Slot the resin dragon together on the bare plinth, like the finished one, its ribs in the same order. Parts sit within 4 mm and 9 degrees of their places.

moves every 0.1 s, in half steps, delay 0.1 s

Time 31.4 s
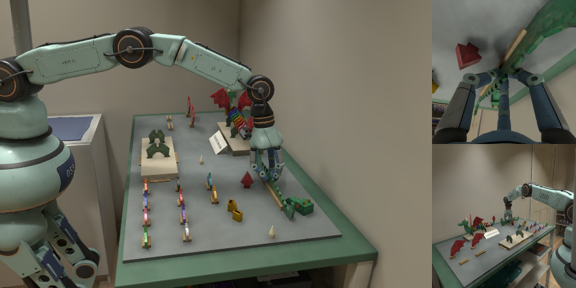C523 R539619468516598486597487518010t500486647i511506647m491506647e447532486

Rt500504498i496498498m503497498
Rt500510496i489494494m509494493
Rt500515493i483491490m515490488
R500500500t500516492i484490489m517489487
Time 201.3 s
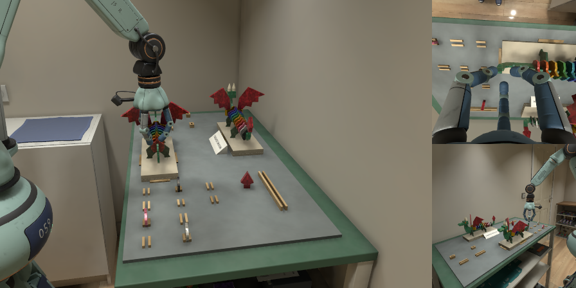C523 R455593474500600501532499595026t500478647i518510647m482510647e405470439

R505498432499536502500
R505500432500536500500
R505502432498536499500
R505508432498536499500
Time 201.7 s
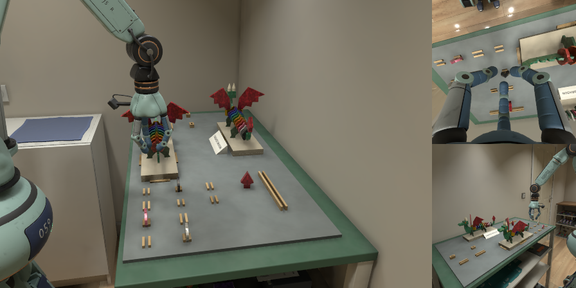C523 R456593459500600501557499582026t500478647i518510647m482510647e402468433

R504512434500536500500
R505516436500538500500
R505522439497536500500
R505528439497536500500
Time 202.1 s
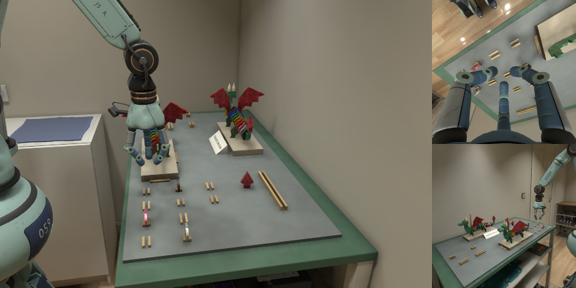C523 R457596445500600501578499563026t500478647i518510647m482510647e402467428

R504532441500536500500
R504536444500536500500
R504540444498536499500
R505540446498534499500
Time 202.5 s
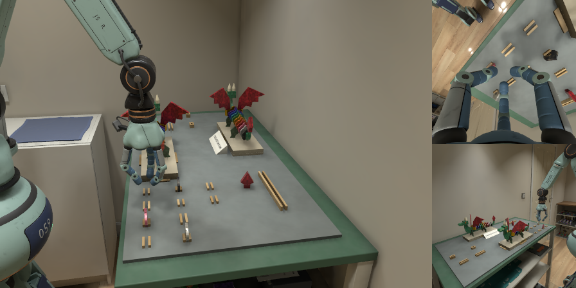C523 R458603432500600501592500540026t500478647i518510647m482510647e407469426

R503536452498530499500
R503526465500524500500
R501516478500516500500
R500508490
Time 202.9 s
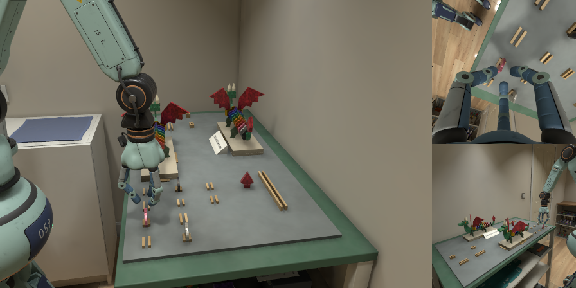C523 R459610423500600501598500520026t500478647i518510647m482510647e414472422

hold
hold
hold
hold
R501510498499500502500
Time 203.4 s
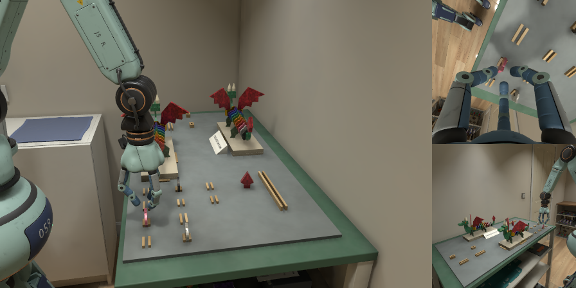C523 R458610423500600500598500519026t500478647i518510647m482510647e415473422

R501524496
R501532496
R498534499
R500530500
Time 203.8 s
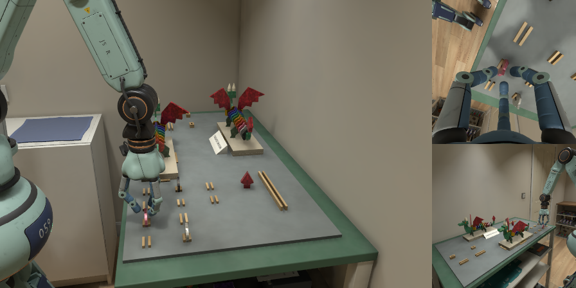C523 R459616422499600500598501519026t500478647i518510647m482510647e419475422

R500524500
R500514500
hold
hold
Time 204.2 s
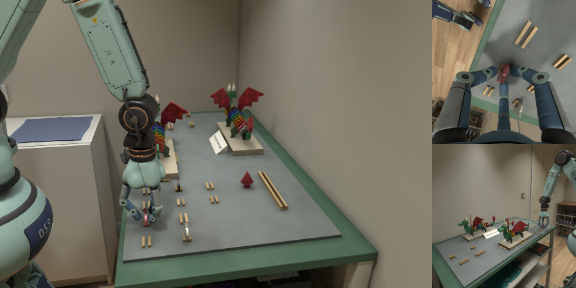C523 R459620422499600500598501519026t500478647i518510647m482510647e424478422

Rt500506500i495497500m505497500
hold
Rt500506500i495497500m505497500
Rt500506500i495497500m505497500
Rt500506500i495497500m505497500
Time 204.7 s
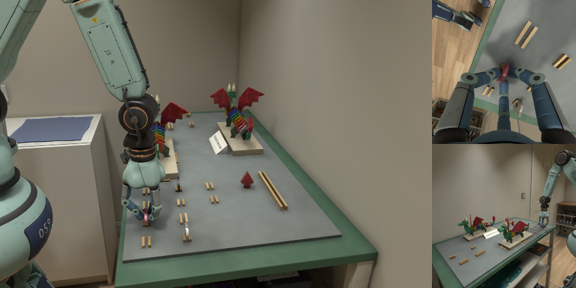C523 R459620422499600500598501519015t500485647i513508647m487508647e424478422

Rt500506499i495497499m506497499
Rt500501499i494497499m501499499
Ri494496499
hold
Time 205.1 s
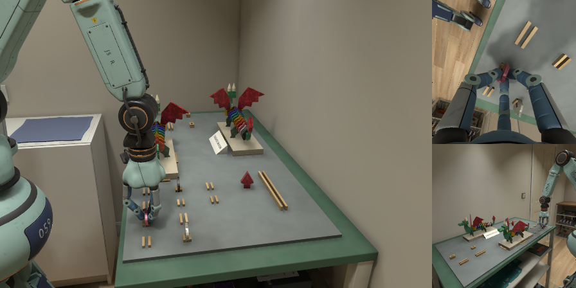C523 R458620422499600500598501519008t500487648i509506647m490507647e423478422

Rt500505498i497497498m504497498
Rt500510496i493495495m510494495
Rt500515493i488492491m515491492
Ri487490490m513491492
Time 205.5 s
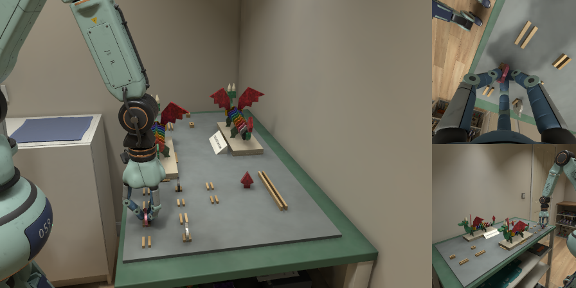C523 R459620422499600500598501519004t500488647i506505647m493506646e424478422

Rt500514493
R500496500t500513493m511491492
R500482503
R500468507500496500500
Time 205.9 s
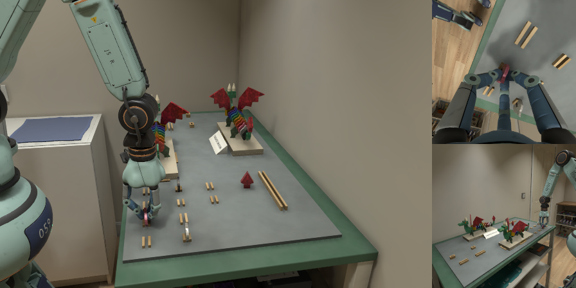C523 R458619422499600500598501519002t500488647i505505646m494505646e423478422

R499458519500486500500i489489491m510491493
R497454530500476500500
R498450540499468502500
R497448545499464502500
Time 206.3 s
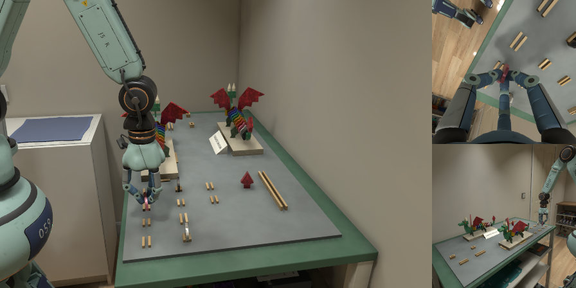C523 R458610427499600500595501531002t500488647i505505646m494505645e416473423

R497448548499462502500
R497450548500462503500m509490493
R498454550500462503500
R497458555500462500500i490488491
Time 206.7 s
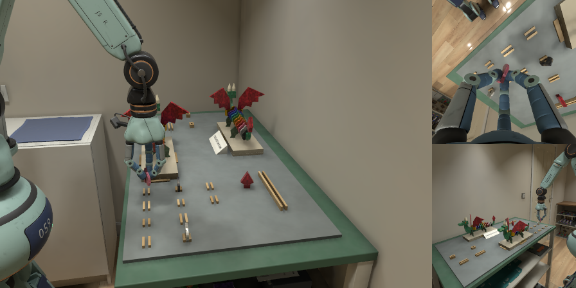C523 R458599437498600499582502556002t500488647i505505646m493505645e406469426

R494466558500462500500
R496474559500464503500
R497480562500464503500
R497486565500462500500
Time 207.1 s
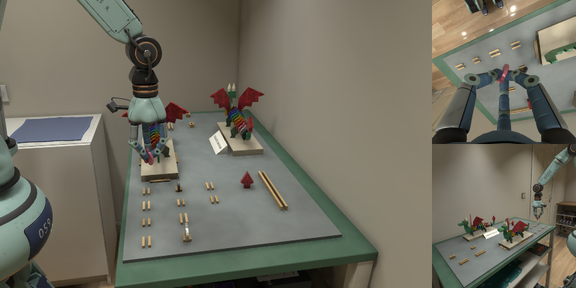C523 R457592450498600498563503577002t500488647i506504646m493504645e401467429

R496492569500462500500
R495496571499462502500
R495500571499464502500i491488492m508490493
R497500572500464500500
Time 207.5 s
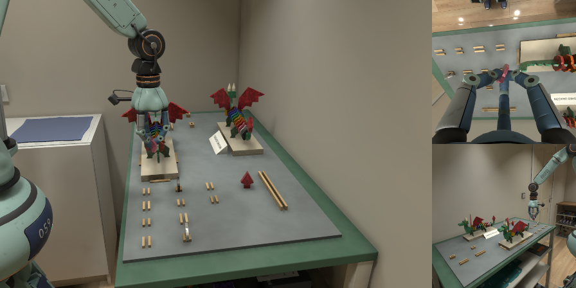C523 R456590465499600496539504592002t500488647i506504646m493504645e402468434

R495500574502462501500
R495500571502462501500
R496508569500464500500
R496516566500464500500
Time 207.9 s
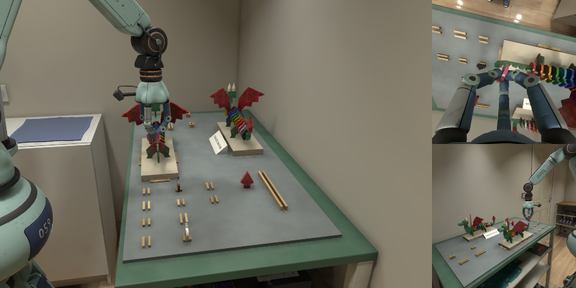C523 R455590480499600496511504599002t500487647i506504646m493504645e405470441

R496524559500466500500
R496532549500468500500t500515492i492488492m507490494
R497528535500476500500
R499518522500484500500
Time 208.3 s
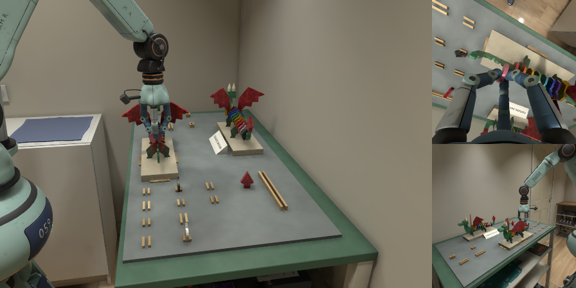C523 R454596492500600494487506599002t500487647i506504646m493504645e408474449

R500508510
hold
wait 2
Ri493488493m506490495
hold
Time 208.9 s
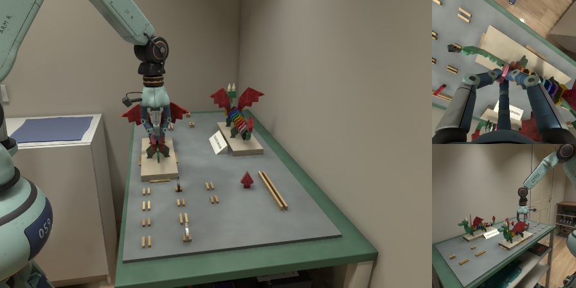C523 R454598494501600495482505598002t500487647i506504646m493504645e410476452

hold
R500508500500498500500
R500516500
R502516501
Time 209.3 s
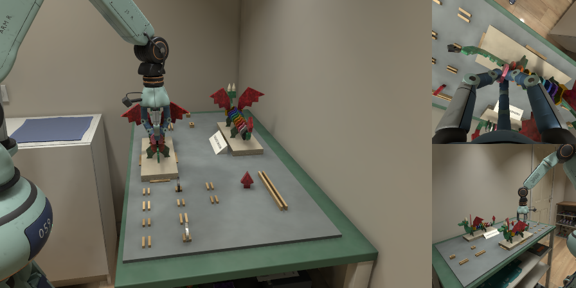C523 R454598494501600495482505598002t500487647i506504646m493504645e410476452

R502514501
R500512500
R501510498t501516492m505489495
R500510500
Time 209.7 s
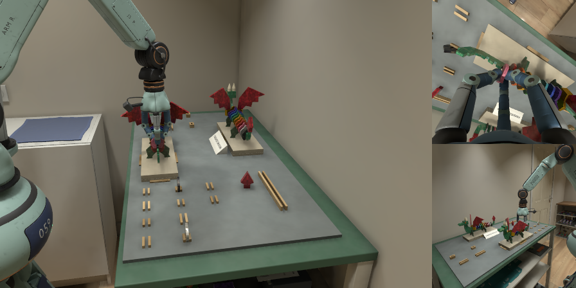C523 R455601494501600495481505598002t500487647i506504646m493504645e411477453

R500510500
hold
hold
hold
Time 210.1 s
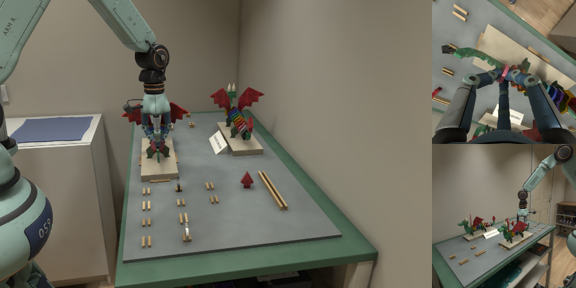C523 R455603494501600495481505598003t500487647i506504646m493504645e412478454

hold
hold
Rt500508496i496494497m503495498
Rt500501500i499500500m501500500
Rt500498500i502501500m498501500
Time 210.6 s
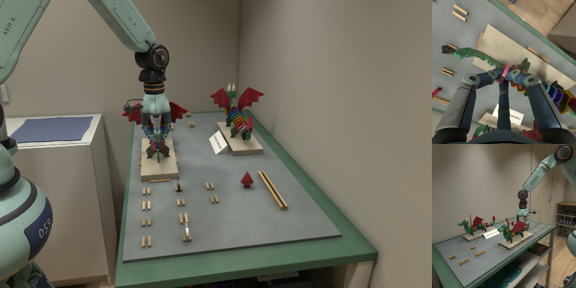C523 R455603494501600495481505598003t500487647i506504646m493504646e412478454

Rt500496500i504502500m496502500
Rt500494499i507504500m493503500
Ri508504501m492504501
Rt500499499i508504501m492504501
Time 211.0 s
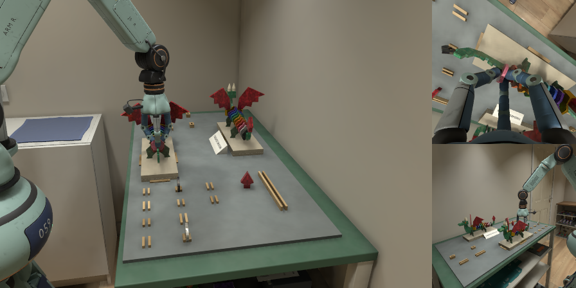C523 R455603494501600495481505598010t500483647i509506646m490506645e412478454

Ri507504501
R500490500t500502500m496503501
R500472500i504503501
R500460500i500501500m501500500
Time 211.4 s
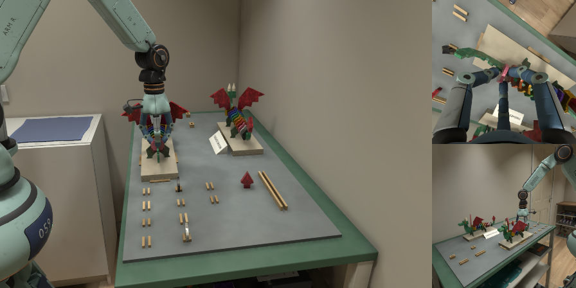C523 R455602494501600495481505598022t500482646i517509647m483509646e412478453

R500462500i498499500m503499500
R499472502500502500500t500487500i509505500m491505500
R502486504500508500500t500475500i520511500m480512500
R504494508500512500500t500476500i520512500m479512500
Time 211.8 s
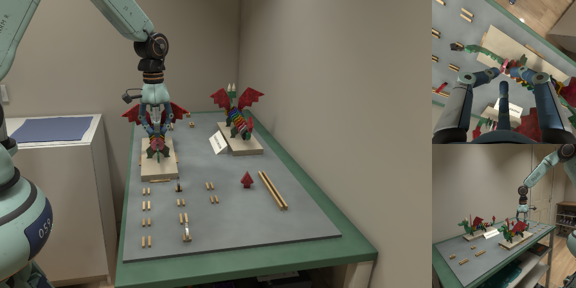C523 R455595494501600495482505598025t500480647i518511647m482510647e408475451

R504498511500518500500
R505498514501522498500
R505498516501526498500
R507498518501528498500
